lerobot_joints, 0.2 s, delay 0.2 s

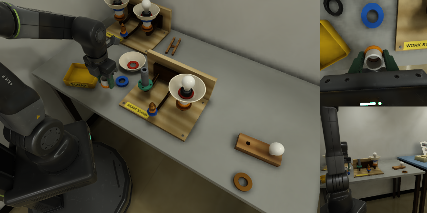R joints -48 8 116 0 55 9, 297 167 77, 1 0 -100, 64 -77 0, 44. Torso joints 294. Camera 320 -379 661, 20 53 -83, 95 -32 2
{"j1.pos": -48.2, "j2.pos": 8.4, "j3.pos": 116.3, "j4.pos": -0.3, "j5.pos": 55.0, "j6.pos": 8.6, "grip.pos": 40, "t1.pos": 293.7}

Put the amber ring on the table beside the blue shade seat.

{"j1.pos": -48.6, "j2.pos": 15.4, "j3.pos": 120.8, "j4.pos": -0.2, "j5.pos": 43.5, "j6.pos": 9.0, "grip.pos": 35, "t1.pos": 293.7}
